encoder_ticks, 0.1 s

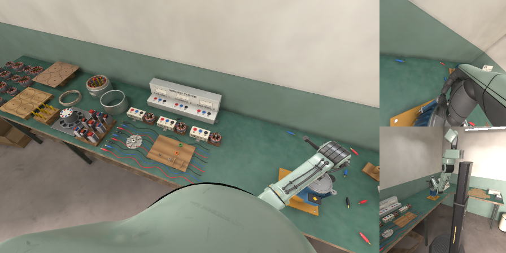R joints 40 25 88 -8 -75 11, 589 -433 190, 2 -4 -100, 63 -78 4, 0, tips 22 41 129, 25 67 130, 8 53 82, -14 49 74. Torso joints 753. Base. Head 19 54. Camera 99 23 923, 55 19 -81, 33 -94 0
2498,2332,3053,1958,1200,2172,0,22,41,129,25,67,130,8,53,82,-14,49,74,753,0,0,2048,2267,2667

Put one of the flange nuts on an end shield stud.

2500,2332,3049,1959,1203,2171,0,22,43,128,25,66,130,8,53,83,-14,49,74,753,0,0,2048,2265,2667
